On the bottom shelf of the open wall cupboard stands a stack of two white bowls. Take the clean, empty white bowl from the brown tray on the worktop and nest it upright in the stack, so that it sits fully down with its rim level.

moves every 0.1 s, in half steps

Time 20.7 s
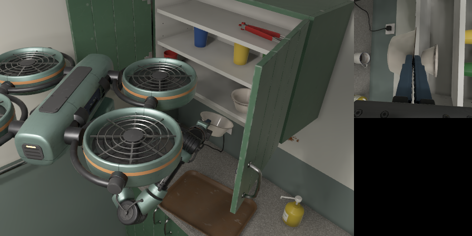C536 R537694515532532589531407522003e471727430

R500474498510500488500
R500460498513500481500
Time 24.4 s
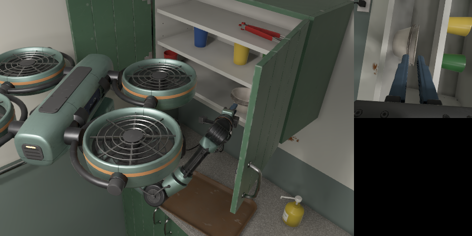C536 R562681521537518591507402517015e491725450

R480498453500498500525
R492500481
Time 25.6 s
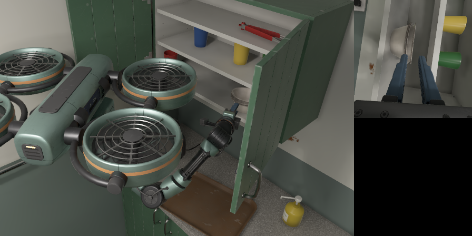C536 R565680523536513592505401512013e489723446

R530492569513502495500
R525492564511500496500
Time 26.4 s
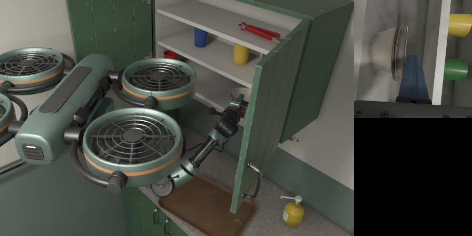C536 R573680544537506593503400505000e496723458

R503512505
R500512502
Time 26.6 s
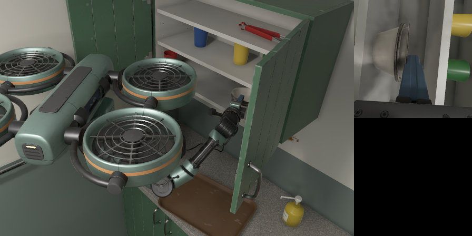C536 R573681544537505593503400505000e496723459

R500512500
R500512498
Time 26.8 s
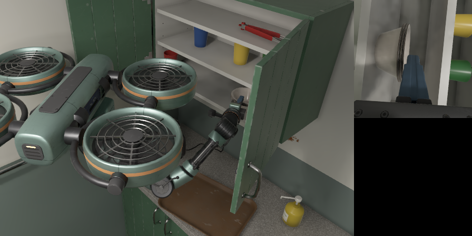C536 R573682544537506593503400505000e495724459

R500510498
R500506498
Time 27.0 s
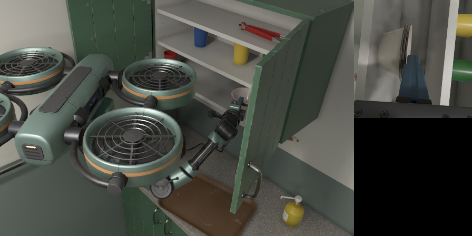C536 R573683544537505593503400505000e495725458

R500504498
R500504500
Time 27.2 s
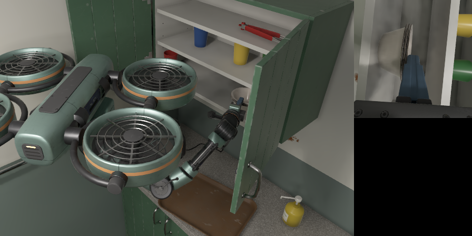C536 R573684544537505593503400505000e495725458

R500502500
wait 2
R500494500
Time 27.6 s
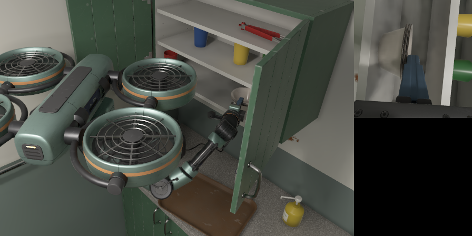C536 R573684544537505593503400505000e495725458

R499488496
R495482485
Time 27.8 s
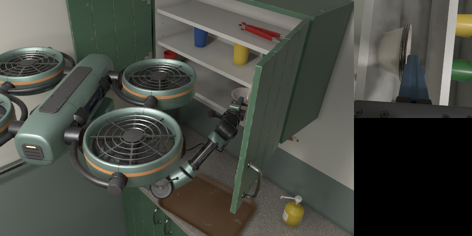C536 R573683543537506593503400505000e495725458

R487484468500500500540e494502489
R480486449502500500540
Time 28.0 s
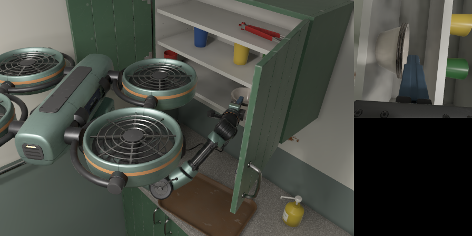C536 R572681540537506593503400505003e494725457

R475492436500500500540
R471496424500500500532
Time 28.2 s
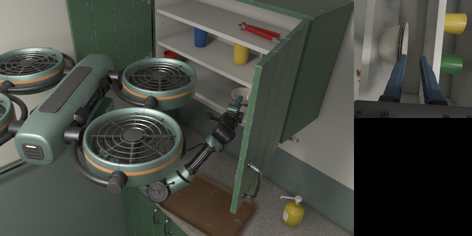C536 R569680533537505593503400505032e492726453

R468498421
R471500428e469506457
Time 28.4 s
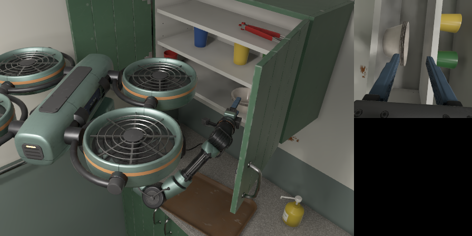C536 R565680524538505593503400504050e488728449

R477500445e474498460
R488500470
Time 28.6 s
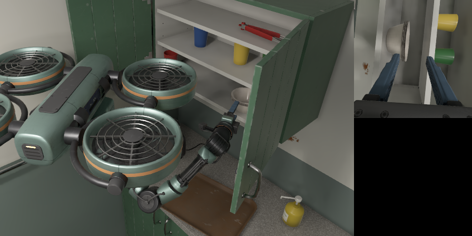C536 R563680518538505593503400504050e485728444

hold
hold
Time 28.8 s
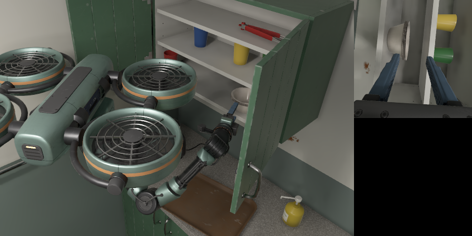C536 R562680516537505593503400504050e485728443

hold
hold
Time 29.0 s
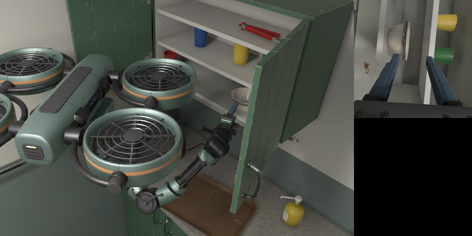C536 R562680517537505593503400504050e485727443

hold
hold
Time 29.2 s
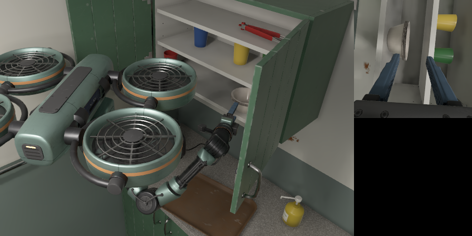C536 R562680516537505593503400504050e485727443

hold
hold
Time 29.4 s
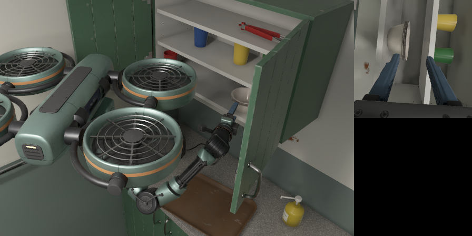C536 R562680517537505593503400504050e485727443

hold
hold
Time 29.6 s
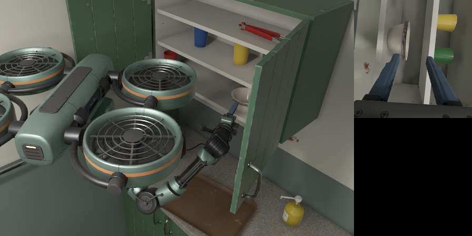C536 R562680517537505593503400504050e485727443

done
